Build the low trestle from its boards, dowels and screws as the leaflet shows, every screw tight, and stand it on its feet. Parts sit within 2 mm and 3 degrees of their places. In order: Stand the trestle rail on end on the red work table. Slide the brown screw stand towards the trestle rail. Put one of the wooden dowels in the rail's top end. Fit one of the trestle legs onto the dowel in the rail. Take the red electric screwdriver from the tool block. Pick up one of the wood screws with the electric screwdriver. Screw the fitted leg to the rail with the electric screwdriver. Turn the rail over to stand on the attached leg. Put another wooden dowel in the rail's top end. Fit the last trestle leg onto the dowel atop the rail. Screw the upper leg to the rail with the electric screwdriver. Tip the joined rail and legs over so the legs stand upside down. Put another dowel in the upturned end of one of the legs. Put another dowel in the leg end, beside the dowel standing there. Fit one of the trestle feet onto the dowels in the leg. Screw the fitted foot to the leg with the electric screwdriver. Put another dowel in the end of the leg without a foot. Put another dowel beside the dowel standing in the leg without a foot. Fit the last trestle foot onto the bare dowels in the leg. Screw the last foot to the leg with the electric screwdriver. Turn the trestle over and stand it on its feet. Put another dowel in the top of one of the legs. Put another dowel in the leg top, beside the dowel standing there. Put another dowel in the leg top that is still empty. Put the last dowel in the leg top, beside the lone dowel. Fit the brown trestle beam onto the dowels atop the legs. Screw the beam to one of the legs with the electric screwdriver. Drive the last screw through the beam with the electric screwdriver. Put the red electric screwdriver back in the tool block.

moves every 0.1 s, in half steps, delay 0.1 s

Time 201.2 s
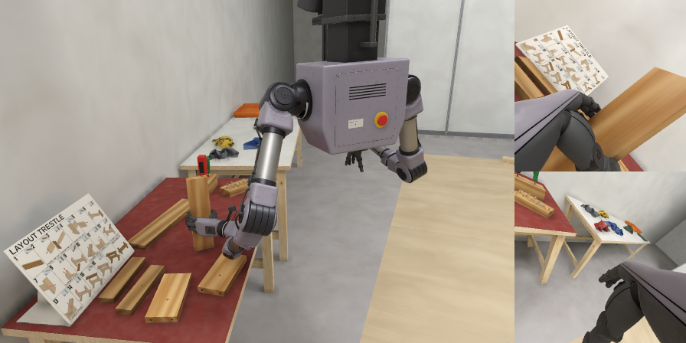C520 R608653677500600500466500594096t515488623i526605624m505606625r484606622l460602603e637622578 L429657571466502594594501534078t515500624i525406625m505406625r485407622l464413610e488614474

Lt500502500i500498500m500497500r500497500l499497499
Lt500508500i501494501m500493500r499494500l498492497
Lt500510500i501491500m500492500r499492500l498491496
Lt500506500i501495500m500495500r500495500l498493497
Lt500501500m500499500r500499500
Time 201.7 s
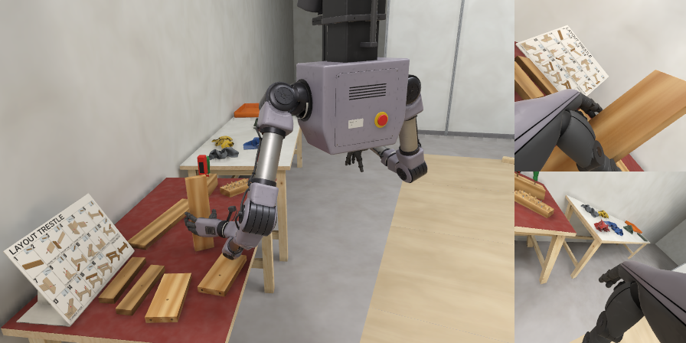C520 R608653677500600500466500594096t515488623i526605624m505606625r484606622l460602603e637622578 L429657571466502594594501534095t515508624i526397625m505398625r484399622l462405606e488614474

Li500502500m500501500
hold
Lm500501500
hold
hold
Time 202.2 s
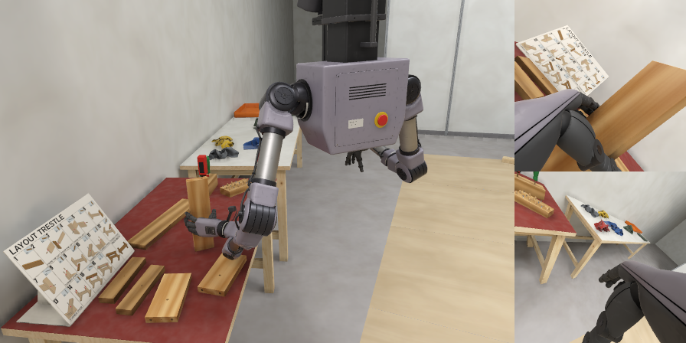C520 R608653677500600500466500594096t515488623i526605624m505606625r484606622l460602603e637622578 L429657571466502594594501534093t515507624i525399625m505399625r484399622l461402605e488614474

hold
hold
hold
hold
hold
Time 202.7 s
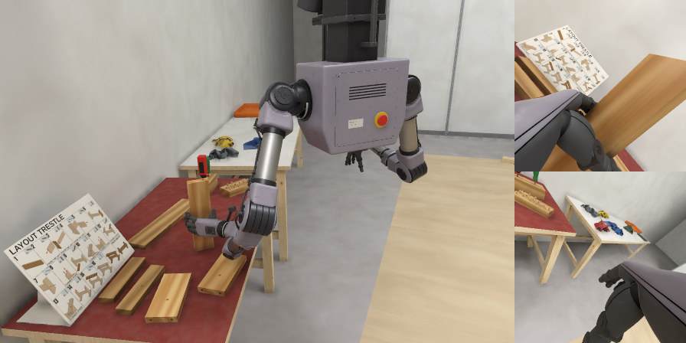C520 R608653677500600500466500594096t515488623i526605624m505606625r484606622l460602603e637622578 L429657571466502594594501534094t515507624i525399625m505399625r484399622l461402605e488614474

hold
L505498485t500501500i500499500m500499500r500499500l500498499
L513498470t500504499i500495499m500495500r500495500l499496498
L518500451t500504499
L521500441t500503499
L520498442
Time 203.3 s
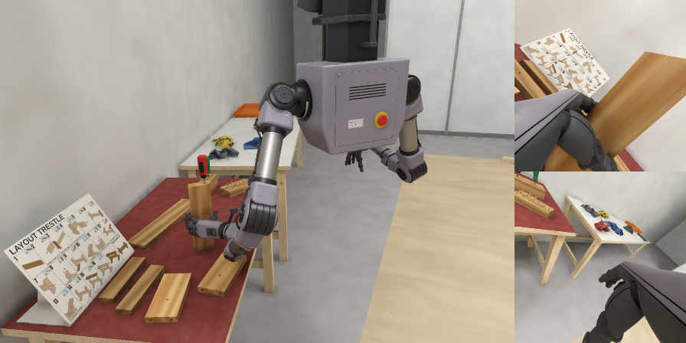C520 R608653677500600500466500594096t515488623i526605624m505606625r484606622l460602603e637622578 L431657565466503594594501534096t515511624i526394624m505395625r484395622l460399604e489611470

L518498449
L513498466
L510498480i500501500
L504500492
L501500497i500501500
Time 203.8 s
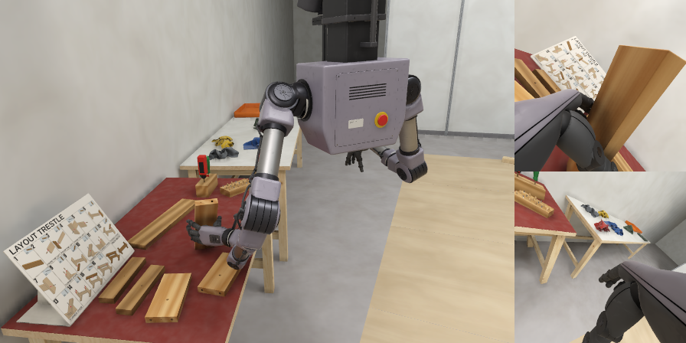C520 R609653677500600500466500594096t515488623i526605624m505606625r484606622l460602603e637622578 L435657554466503594594501534096t515513623i526394624m505394625r484394622l460398603e490606463

hold
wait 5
Lr500501500
Lr502519501l502508504
Lr504551487l507535505
Lr505562457l512559485
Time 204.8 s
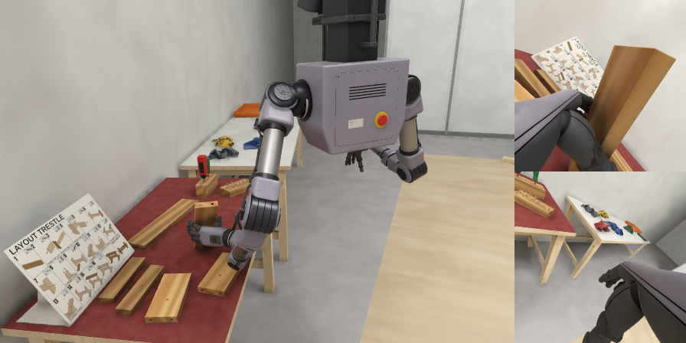C520 R608653677500600500466500594096t515488623i526605624m505606625r484606622l460602603e637623578 L435657553466502594594501534096t515512623i526395624m505394625r484400622l461400604e490605462

Lr503547447l510551458
L500500500500500500500r502534454l505526456
Lt494487505r502528452
Lt493485505r501527448l500499491
L498496501t493485506i499506502m500501500l500499495
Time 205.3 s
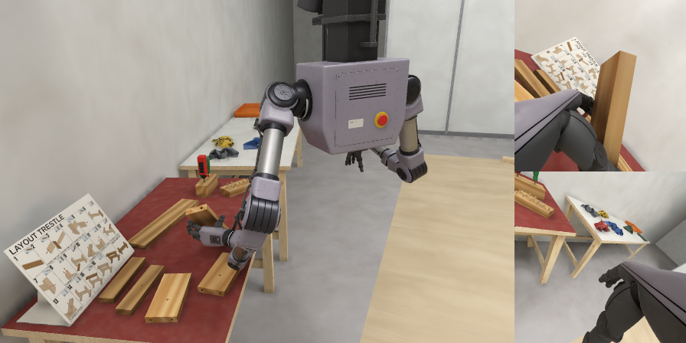C520 R608653677500600500466500594096t515488623i526605624m505606625r484606622l460602603e637623578 L435657553466502594594502534096t520524618i526395624m505394625r487432613l473464564e490606462

L496478501506496498500t495484507i499510502m500505500r501527452
L492454501514492497500t495484507i499512501m500508500r501527453
L486426503524488496500i499511500m500510500r502528454
L480408503530486494500i499509499m500511500
L477396506533484492500i499509500m500511500
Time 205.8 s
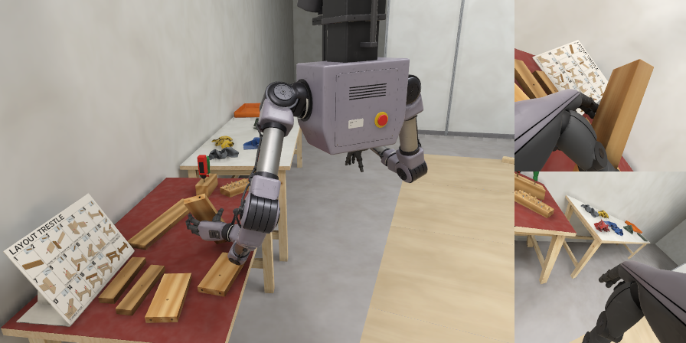C520 R609653677500600500466500594096t515488623i526605624m505606625r484606622l460602603e637622578 L433648553461494592592497539096t520527617i525409626m505402625r487432612l473463560e489604461

L477394506534484494500t495486506i499509500m500511500
L476390511536482493500i499510500m500510500
L475390513538482493500i499511500m500511500
L474396518538482493500i500499500m500511500
L476402521538482495500m500511500
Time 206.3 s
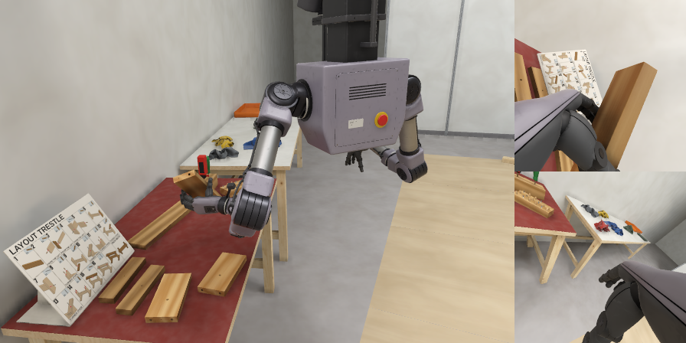C520 R609653677500600500466500594096t515488623i526605624m505606625r484606622l460602603e637622578 L427620555448472580585478548091t520526617i523421626m505420625r487433612l473463560e484600459

L475408526538482495500m500511500
L474414528538482493500t497488504m500503499
L475420530536482493500t504477507i499512499m500515495l500500499
L475428532536482493500t505459507i499519497m500524490r500500497l500500497
L476436539538482493500t506444503i498524494m500532485r500500497
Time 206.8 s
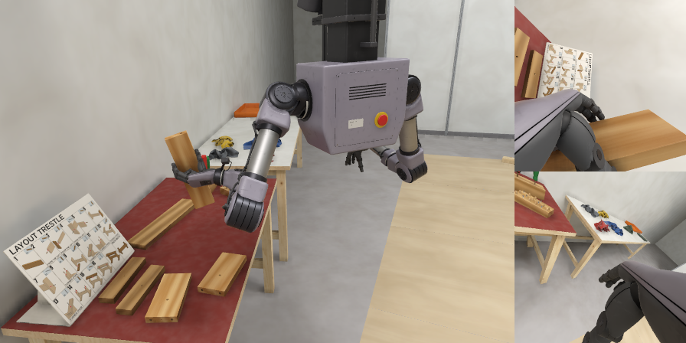C520 R608653677500600500466500594096t515488623i526605624m505606625r484606622l460602603e637623578 L419596561434452559575457550080t515516622i523420626m505422627r489460566l473462559e479608470

L476444540538484493500t503446502m500533485r500500497l500500498
L477456542536484493500r500500497l500500498
L478466544536484493500r500500497l500500498
L478480544536484493500t503449501i498524495r500500497l500500498
L480490545538484493500
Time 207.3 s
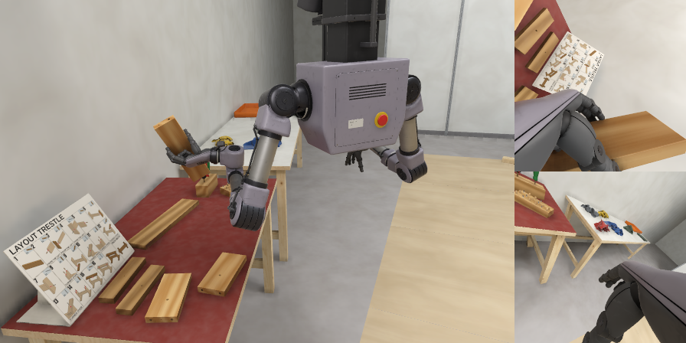C520 R608653677500600500466500594096t515488623i526605624m505606625r484606622l460602603e637623578 L413582570424442530565438543076t518512623i523420625m505421627r489460562l473462555e480622497

L481502543535486492500r500499497l500499498
L481510543537486491500
L481520543537486491500t503450502r500499497l500499498
L484526540537484491500
L486532539537484491500
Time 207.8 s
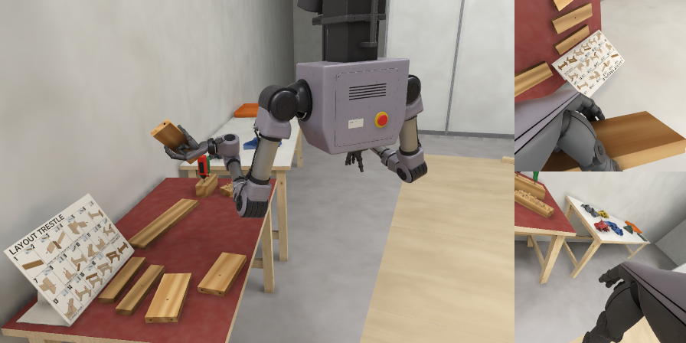C520 R609653677500600500466500594096t515488623i526605624m505606625r484606622l460602603e637623578 L408583580418442500556422528076t519511623i523420625m505421627r488459558l473461553e483625524

L489534536535486492500t502451502r500499499l500499499
L491538533535486490500
L492542531536486489500
L492544531536486489500
L493544528536486489500
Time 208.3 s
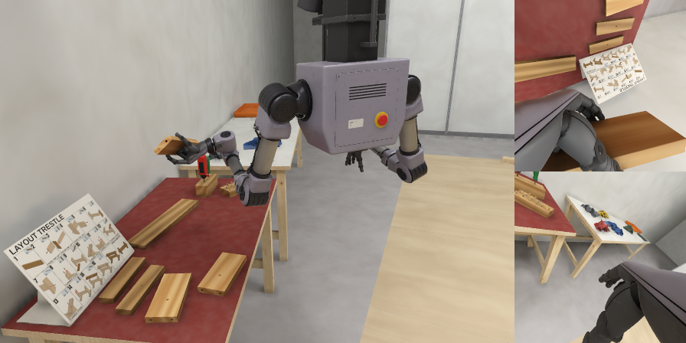C520 R609653677500600500466500594096t515488623i526605624m505606625r484606622l460602603e637623578 L405594588416453472546412508076t520512623i523420625m505421627r488458556l472460551e484623541

L495544527536486489500t502452502r500499500
L496544525536488489500
L498546524538488488500
L497546522536486489500
L499546522538486488500t501453502
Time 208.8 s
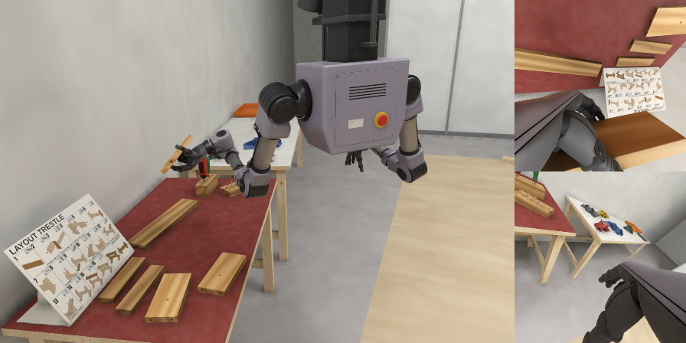C520 R609653677500600500466500594096t515488623i526605624m505606625r484606622l460602603e637623578 L404606594418474449539409485076t520512623i523420625m505421627r488457556l472460551e484619551

L499544520536486487500
L500538517532488488500
L499532515528490490500
L500522511521494494500t501454502
L500514506513496495500
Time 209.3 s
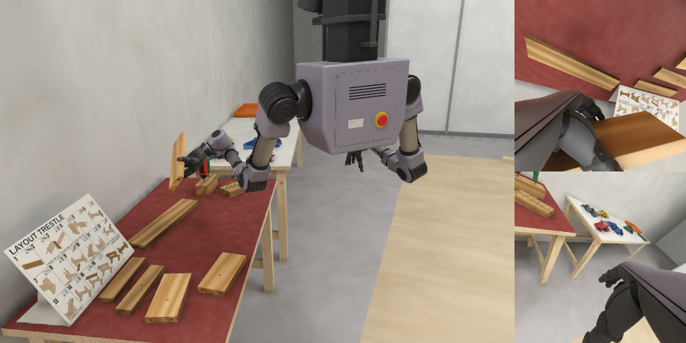C520 R609653677500600500466500594096t515488623i526605624m505606625r484606622l460602603e637623578 L404618598424498435533413463076t520512623i523420625m505421627r488457556l472460551e483617556

hold
L498500501504500499500
hold
hold
Lt500455503m500533486
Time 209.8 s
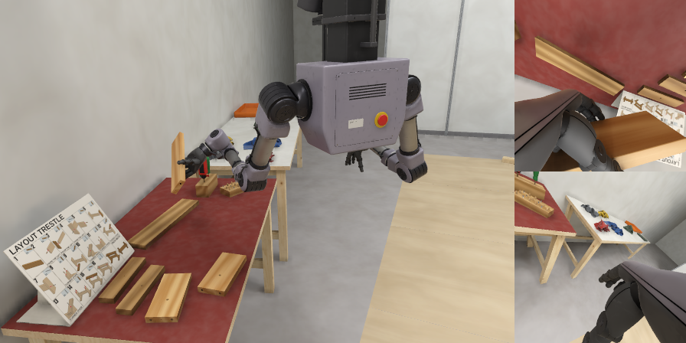C520 R609653677500600500466500594096t515488623i526605624m505606625r484606622l460602603e637622578 L404620599425504434532415458076t520512623i523420625m505421627r488457556l472460551e483616557

B504497500
B511491500
B520484500
B529477500
B536472500
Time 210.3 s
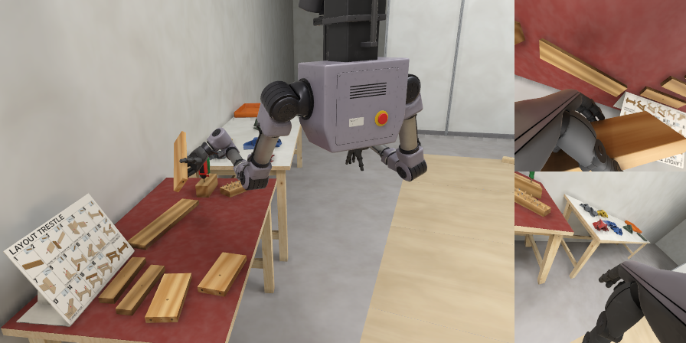C520 R611654684500600500466500594096t515488623i526605624m505606625r484606622l460602603e639623583 L406621605425504434532415458076t520512623i523420625m505421627r488457556l472460551e484616561

B542467501
B547462501
B551459501
B553457500
B555456501
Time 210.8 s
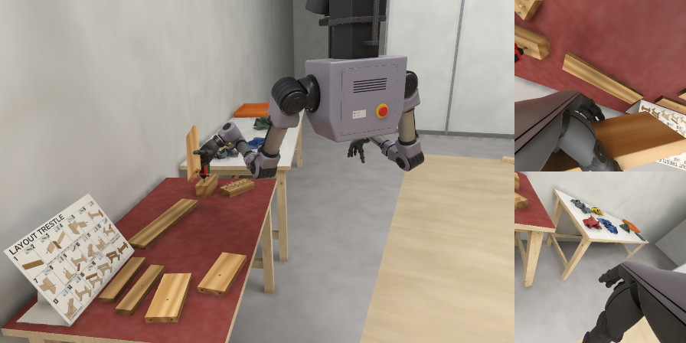C520 R620653713500600500466500594096t515488623i526605624m505606625r484606622l460602603e647623610 L416621634425504434532415458076t520512623i523420625m505421627r488457556l472460551e493616588

B555455501
Lt499454503i498523496 B554457501
B550460500
B546464500
B542466500
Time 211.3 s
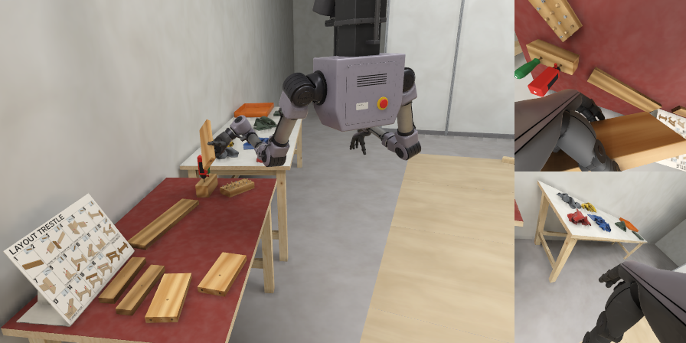C520 R631653746500600500466500594096t515488623i526605624m505606625r484606622l460602603e659622644 L427620667425504434532415458076t518512623i523420626m505421627r488457556l472460551e505616622

B536471501
B529477501
B519484500
B511491500
B504497500
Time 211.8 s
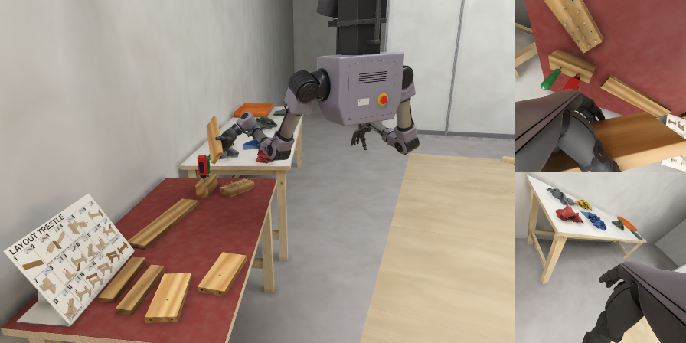C520 R637653765500600500465500594096t515488623i526605624m505606625r484606622l460602603e666622665 L433620686425504434533415459076t518512623i523421626m505421627r488457556l472460551e512616643

hold
hold
hold
hold
Lt502454503
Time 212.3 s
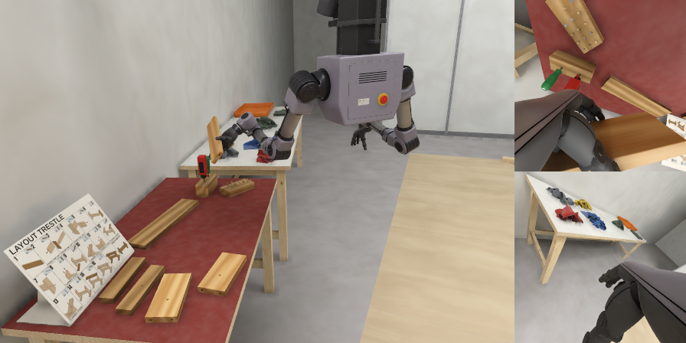C520 R637653765500600500465500594096t515488623i526605624m505606625r484606622l460602603e666623666 L434620686425504434533415459076t518512623i523421626m505421627r488457556l472460551e512616644

hold
hold
L501506504508498497500
L503516508516494496500
L503526509525490493500
L505534513531488491500
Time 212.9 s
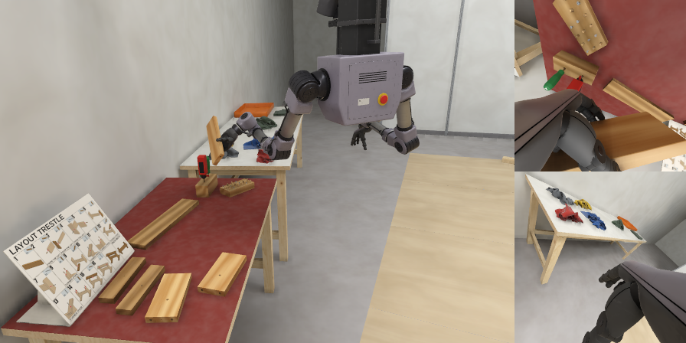C520 R637653766500600500465500594096t515488623i526605624m505606625r484606622l460602603e666622666 L434623687427509432532417454076t518512623i523421626m505421627r488457556l472460551e512616644

L505536513535486490500
L505538515535486490500
L505540515536486489500
L507542514536486487500
L507540512534486488500
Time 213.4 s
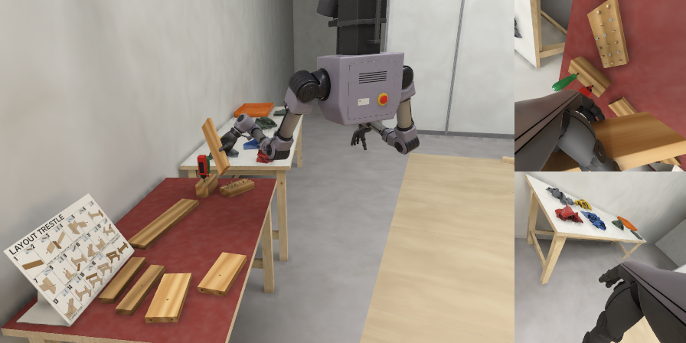C520 R637653766500600500465500594096t515488623i526605624m505606625r484606622l460602603e666622666 L436634690438537431532431435076t519512623i523420626m505421627r488457556l472460551e511616644

L507540512535486490500
L505540515536486489500
L507540514536486489500
L507540514535486490500
L507540512534484488500
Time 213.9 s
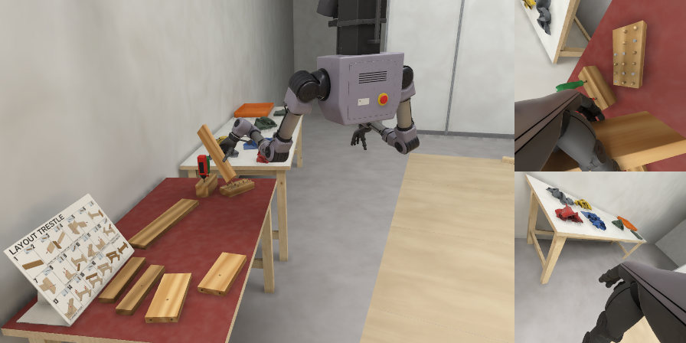C520 R637653766500600500465500594096t515488623i526605624m505606625r484606622l460602603e666622666 L439646694452563439536450421076t519512623i523420626m505421627r488457556l472460551e510618639

L507540512536484487500
L507540512535486490500
L509540514535486490500m500532487
L509540512534484488500
L507538512534484488500
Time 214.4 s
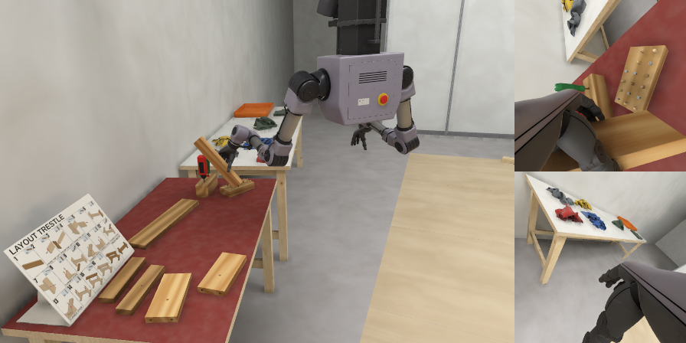C520 R637653765500600500465500594096t515488623i526605624m505606625r484606622l460602603e666622666 L441658698467583456543471414076t519512623i523420626m505421627r488457556l472460551e508620632

L507540512534484488500
L509538512534486488500
L508538510532486488500
L506538511532484488500
L507538512535484490500
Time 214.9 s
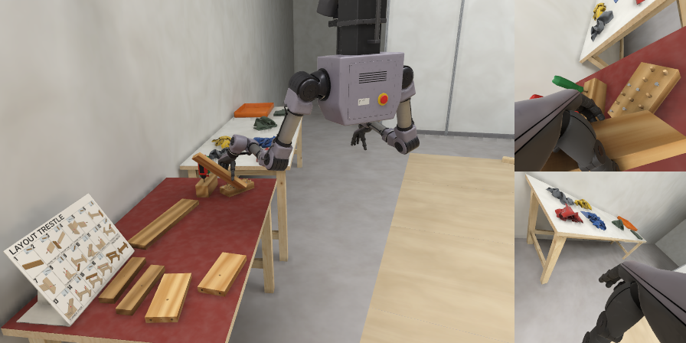C520 R637653765500600500465500594096t515488623i526605624m505606625r484606622l460602603e666622666 L444669702483596479553491416076t518512623i523421626m505421627r488457556l472460551e508622624

L506532511531486491500
L506528506525488493500
L504518505518492496500
L502512506512494498500
hold
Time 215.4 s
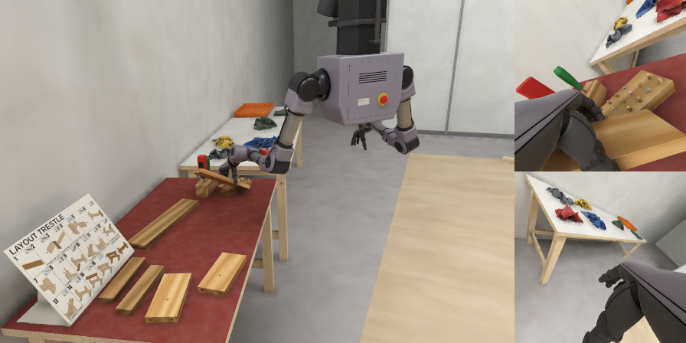C520 R637653765500600500465500594096t515488623i526605624m505606625r484606622l460602603e666622666 L446677705492600500561505421076t518512623i523421626m505422627r488457556l472460551e509623618

hold
hold
hold
hold
hold
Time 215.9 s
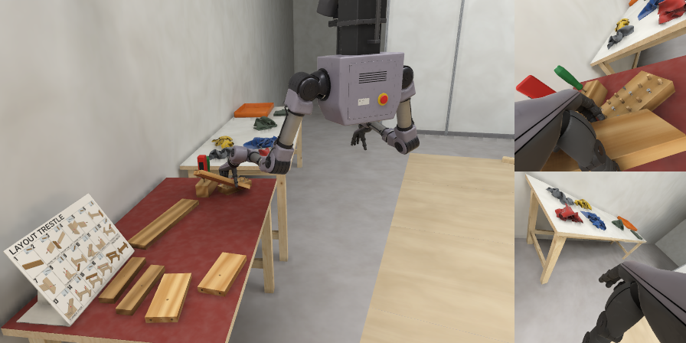C520 R637653765500600500465500594096t515488623i526605624m505606625r484606622l460602603e666623666 L446677705492600501562506422076t519512623i523421626m505422627r488457556l472460551e509623617

hold
hold
hold
hold
hold
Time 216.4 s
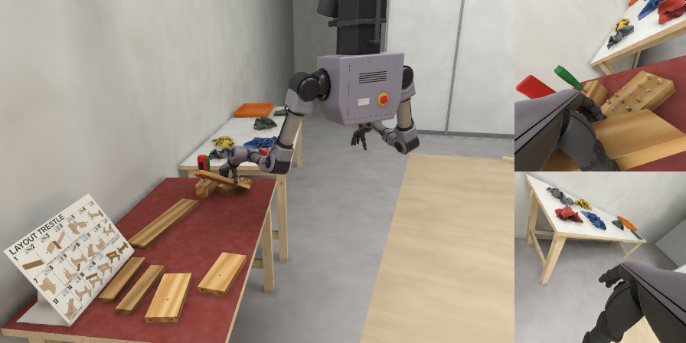C520 R637653765500600500465500594096t515488623i526605624m505606625r484606622l460602603e666623666 L446677705492600501562506422076t519512623i523421626m505422627r488457556l472460551e509623617

hold
hold
hold
hold
hold
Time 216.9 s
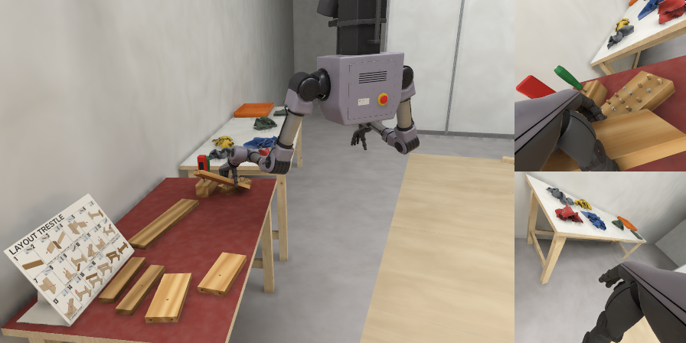C520 R637653765500600500465500594096t515488623i526605624m505606625r484606622l460602603e666623666 L446677705492600501562506422076t519512623i523421626m505422627r488457556l472460551e509623617

hold
hold
hold
hold
Lt502453502
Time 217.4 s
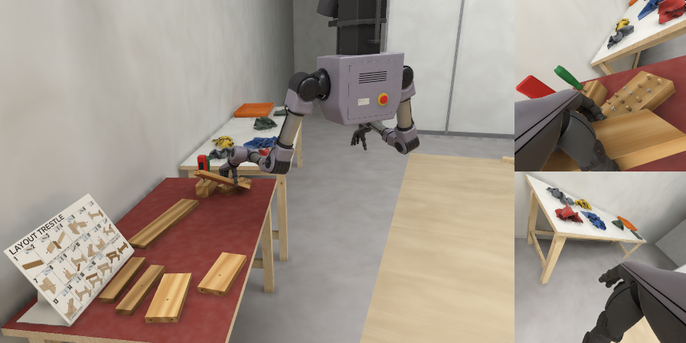C520 R637653765500600500465500594096t515488623i526605624m505606625r484606622l460602603e666622666 L446677705492600501562506422076t519512623i523421626m505422627r488457556l472460551e509623617

hold
L496498506
L487498524
L479498542
L479496542
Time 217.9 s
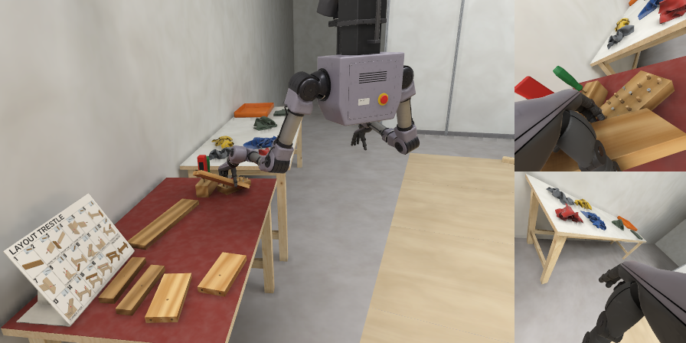C520 R637653765500600500465500594096t515488623i526605624m505606625r484606622l460602603e666623666 L445677707492600501562506421076t519512623i523421626m505422627r488457556l472460551e508623620

L485496529
L493498511
hold
L501498502
hold
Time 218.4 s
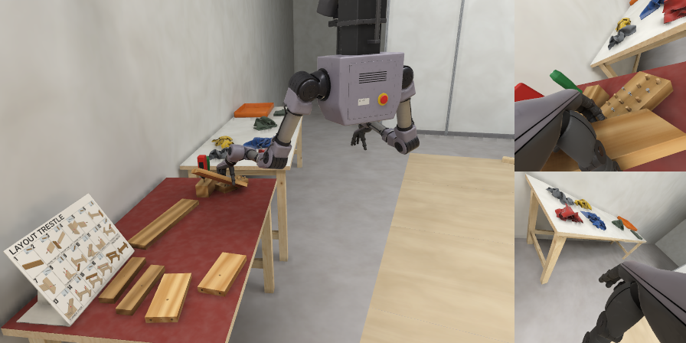C520 R637653765500600500465500594096t515488623i526605624m505606625r484606622l460602603e666623666 L442677712492600501562506422076t519512623i523421626m505422627r488457556l472460551e507621627

hold
hold
hold
hold
hold
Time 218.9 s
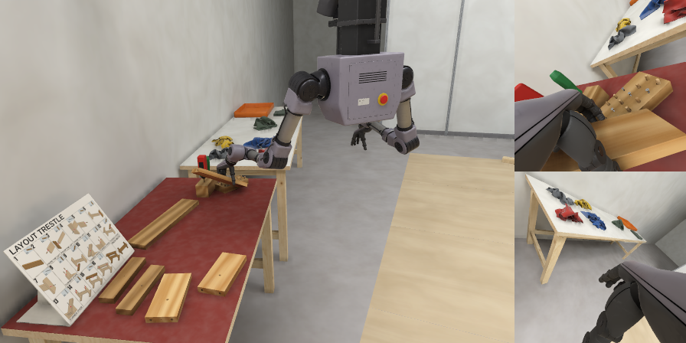C520 R637653765500600500465500594096t515488623i526605624m505606625r484606622l460602603e666623666 L442677712492600501562506422076t519512623i523421626m505422627r488457556l472460551e507621627

hold
hold
hold
hold
Lm500531488
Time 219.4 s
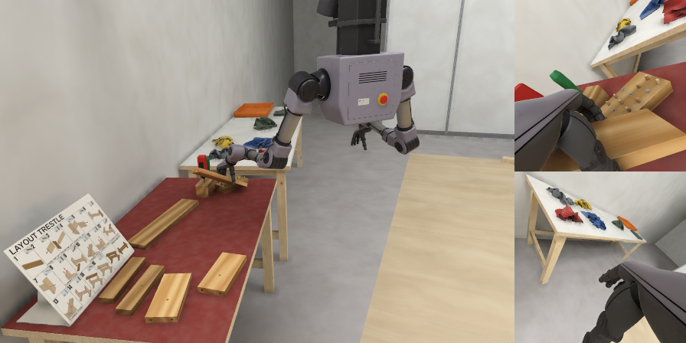C520 R637653765500600500465500594096t515488623i526605624m505606625r484606622l460602603e666622666 L442677712492600501562506422076t519512623i523421626m505422627r488457556l472460551e507621627

hold
hold
hold
hold
hold
